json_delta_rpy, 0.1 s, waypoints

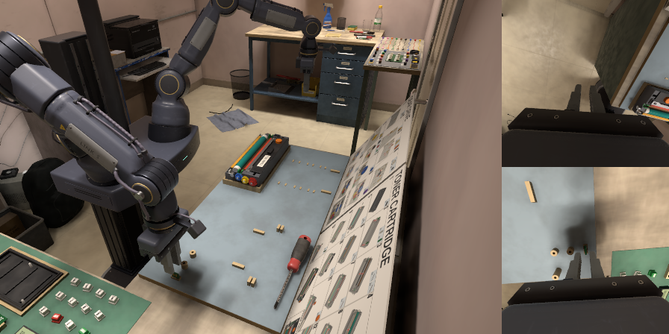R 446 -372 61, 0 0 -100, 0 -100 0, 16. L 478 493 174, 0 0 -100, 20 -98 0, 16. Base. Camera 818 -738 636, -36 75 -55, 91 42 -2

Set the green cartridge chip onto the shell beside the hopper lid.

{"right": {"position": {"x": -0.1, "y": -0.1, "z": 0.0}}, "left": {"position": {"x": 0.3, "y": 10.3, "z": 1.4}, "rotation": {"roll": 0.2, "pitch": 0.0, "yaw": -0.2}}, "base": {"forward": 0.1, "left": 0.5, "turn_left": 0.0}}
